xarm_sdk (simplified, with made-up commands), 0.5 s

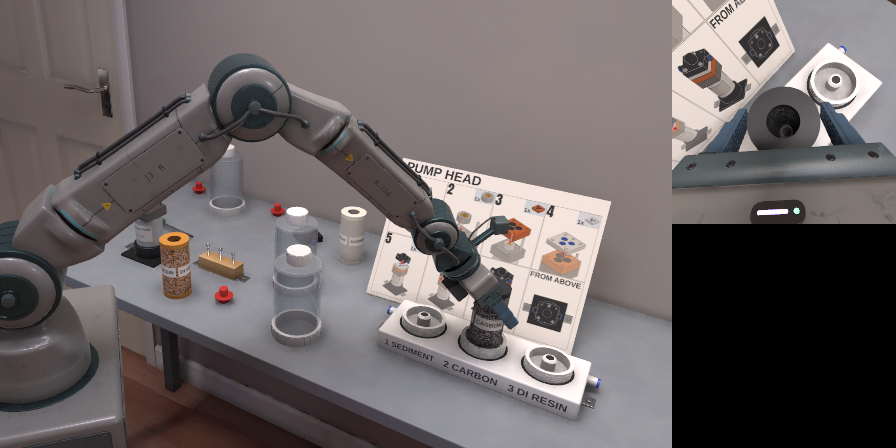R 794 -49 922, 65 -2 -76, -3 -100 1, 84. Base. Camera 200 -775 1497, 33 84 -44, 94 -34 6
arm.set_servo_cartesian([794.3, -49.0, 921.9, 179.4, -40.6, -1.2])
arm.set_gripper_position(646)
base.move(0.0, 0.0, 0.0)

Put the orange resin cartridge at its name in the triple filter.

arm.set_servo_cartesian([714.8, -13.9, 984.2, 179.8, -40.5, 10.5])
arm.set_gripper_position(705)
base.move(0.2, 0.0, 0.0)
